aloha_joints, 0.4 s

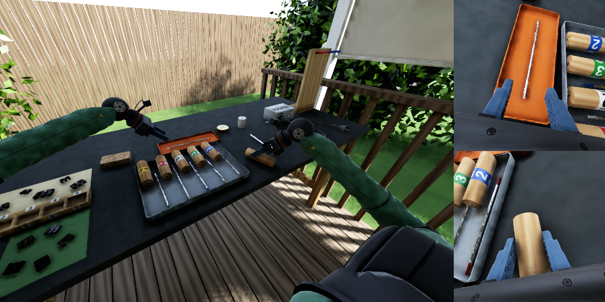R joints -6 56 22 131 -101 76 7, 596 -441 32, 56 45 -70, 43 -88 -22, 39. L joints 84 26 -80 86 -72 60 -36, 861 -105 81, 0 -69 -73, -100 1 0, 49. Torso joints 478. Camera 138 -46 455, 72 -39 -57, -48 -88 0
[1.467, 0.457, -1.396, 1.508, -1.257, 1.045, -0.635, 0.44, -0.111, 0.971, 0.383, 2.293, -1.767, 1.329, 0.131, 0.35, 0.478]

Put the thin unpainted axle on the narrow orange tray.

[1.501, 0.508, -1.368, 1.529, -1.218, 1.093, -0.645, 0.45, -0.097, 0.994, 0.359, 2.286, -1.764, 1.346, 0.149, 0.00, 0.477]
